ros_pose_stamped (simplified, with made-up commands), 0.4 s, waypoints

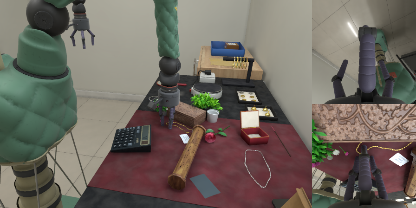R 192 -529 12, 0 0 -100, 0 -100 0, 31. L 544 -2 234, 0 0 -100, 0 -100 0, 102. Camera -617 -648 477, 89 19 -42, 21 -98 0
right_pose: {position: {x: 0.1924, y: -0.5287, z: 0.0125}, orientation: {x: 1.000, y: 0.000, z: 0.000, w: 0.000}}
right_gripper: {position: 0.0315}
left_pose: {position: {x: 0.5442, y: -0.0018, z: 0.2341}, orientation: {x: -1.000, y: 0.000, z: 0.001, w: 0.001}}
left_gripper: {position: 0.1020}

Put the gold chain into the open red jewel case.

right_pose: {position: {x: 0.1920, y: -0.5286, z: 0.0091}, orientation: {x: 1.000, y: 0.000, z: 0.000, w: 0.000}}
right_gripper: {position: 0.0215}
left_pose: {position: {x: 0.5442, y: -0.0020, z: 0.2339}, orientation: {x: -1.000, y: 0.000, z: 0.000, w: 0.001}}
